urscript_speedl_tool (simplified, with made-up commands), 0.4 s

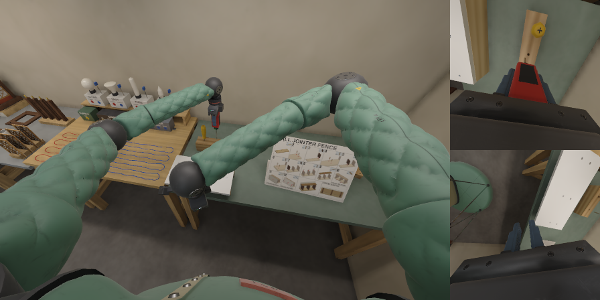R -87 555 279, 1 97 26, -33 -24 91, 18. L -54 611 783, 0 100 -1, 22 1 98, 42. Base. Camera 868, 0 74 67, 100 0 0

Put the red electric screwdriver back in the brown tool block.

right: speedl(in_tool([0.000, 0.000, 0.000, 0.00, 0.00, 0.00]), a=5)
right: rq_move(213)
left: speedl(in_tool([0.007, 0.015, 0.047, -0.01, -0.01, -0.02]), a=5)
left: rq_move(180)
set_base([0.000, 0.000, 0.000])
